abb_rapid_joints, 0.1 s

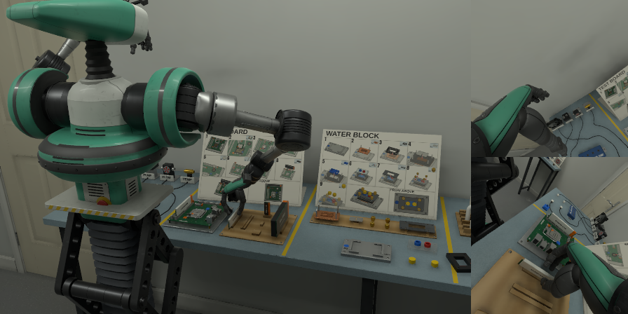R joints 61 59 -98 92 115 -41 -77, 382 -194 46, 0 0 -100, 3 100 0, 21, tips 15 29 124, 24 64 125, 6 64 125, -10 40 66, -22 39 60. L joints 101 37 -54 83 66 -105 36, 531 199 601, 0 0 -100, -100 0 0, 96, tips 15 12 123, 21 -106 124, 4 -106 125, -13 -107 122, -28 -104 102. Torso joints 403. Base. Camera -898 -684 735, 88 33 -33, 33 -94 -5
T_ROB_R: MoveAbsJ [61.4,58.6,-97.7,92.4,114.8,-41.0,-77.3], vmax, fine, tool0;
T_ROB_R: g_MoveTo 20.5;
T_ROB_R: Set_thumb [15.0,28.8,124.1];
T_ROB_R: Set_index [23.9,64.3,125.4];
T_ROB_R: Set_middle [6.0,64.3,124.9];
T_ROB_R: Set_ring [-9.9,40.3,65.9];
T_ROB_R: Set_little [-21.5,39.2,59.6];
T_ROB_L: MoveAbsJ [100.9,37.4,-53.7,83.4,66.0,-105.2,35.9], vmax, fine, tool0;
T_ROB_L: g_MoveTo 96.0;
T_ROB_L: Set_thumb [15.1,12.0,123.1];
T_ROB_L: Set_index [21.1,-105.7,124.2];
T_ROB_L: Set_middle [4.0,-106.2,125.3];
T_ROB_L: Set_ring [-12.5,-106.9,121.5];
T_ROB_L: Set_little [-28.1,-104.4,102.2];
Set_torso [403.3];
Set_base [0.0,0.0,0.0];

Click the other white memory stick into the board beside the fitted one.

T_ROB_R: g_MoveTo 11.2;
T_ROB_R: Set_thumb [15.0,33.8,124.1];
T_ROB_R: Set_index [23.9,59.3,125.4];
T_ROB_R: Set_middle [6.0,60.3,124.9];
T_ROB_R: Set_ring [-10.0,40.2,65.7];
T_ROB_R: Set_little [-21.3,39.2,59.6];
Set_base [-0.2,-0.1,0.0];
